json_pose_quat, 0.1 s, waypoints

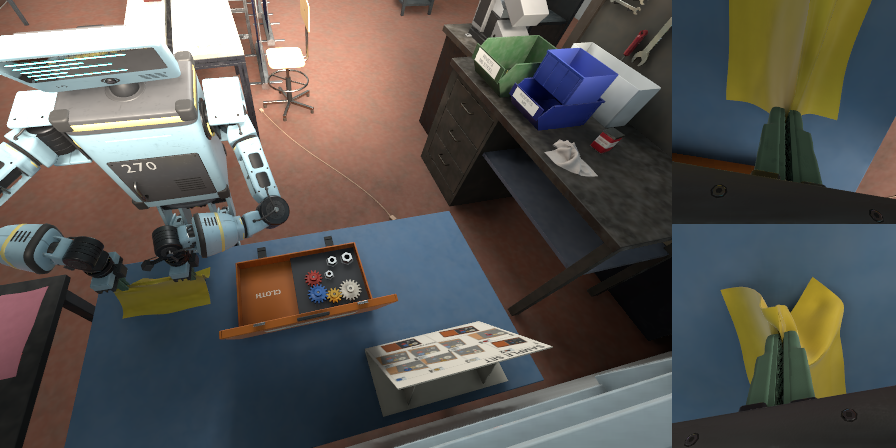R 367 -171 98, 1 0 -100, -100 3 -1, 3. L 374 36 97, 1 -1 -100, -100 3 -1, 2. Base. Camera 904 353 1041, -55 18 -81, 23 97 5
{"right": {"position": [0.367, -0.171, 0.098], "rotation": [0.001, -0.697, 0.717, -0.003], "gripper": 0.003}, "left": {"position": [0.374, 0.036, 0.097], "rotation": [0.001, -0.697, 0.717, -0.006], "gripper": 0.002}, "base": [0.000, 0.000, 0.000]}

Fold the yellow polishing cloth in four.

{"right": {"position": [0.352, -0.170, 0.148], "rotation": [0.001, -0.699, 0.715, -0.005], "gripper": 0.005}, "left": {"position": [0.358, 0.037, 0.146], "rotation": [0.000, -0.698, 0.716, -0.001], "gripper": 0.000}, "base": [0.000, 0.001, 0.001]}
